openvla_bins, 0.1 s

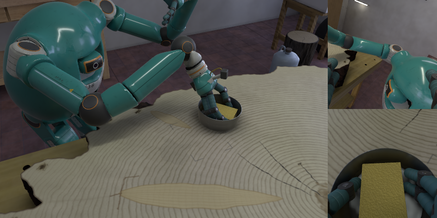R 188 9 891, 57 78 27, -45 56 -69, 62, tips 0 -40 146, 12 40 146, -12 38 147. L -43 -367 1048, -70 50 -51, -68 -67 29, 126, tips 0 75 145, 12 -74 147, -12 -74 147. Camera 1583, 0 -78 -63

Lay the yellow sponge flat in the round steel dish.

127 123 124 128 128 128 140 128 128 128 128 128 128 128 128 128 128 128 128 128 128 128 255 128 128 128 128 128 128 128 128 128
